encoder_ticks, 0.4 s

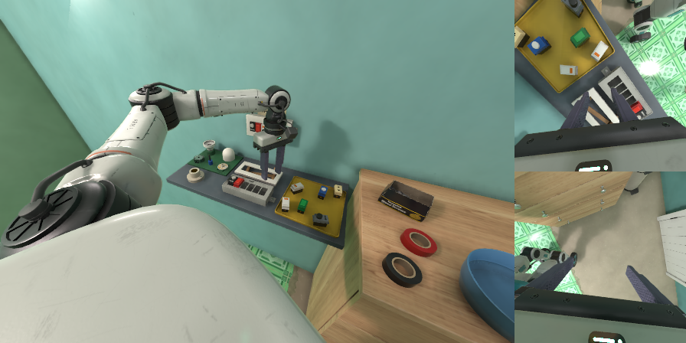R joints 37 107 -24 104 107 -100 7, 307 -523 1064, 0 0 -100, 0 -100 0, 128. L joints 105 69 -105 92 -85 89 110, 459 433 950, -1 0 -100, -100 3 1, 52. Torso joints 360. Base. Head 53 38. Camera 122 69 1342, 47 63 -62, 80 -60 0
2471,3271,1776,3236,3268,908,2127,128,3239,2838,859,3092,1083,3066,3297,52,360,0,0,2048,2653,2480

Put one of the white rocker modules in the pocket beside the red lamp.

2473,3272,1774,3237,3269,909,2127,128,3187,2660,872,2948,1107,3026,3183,52,360,0,0,2048,2652,2480
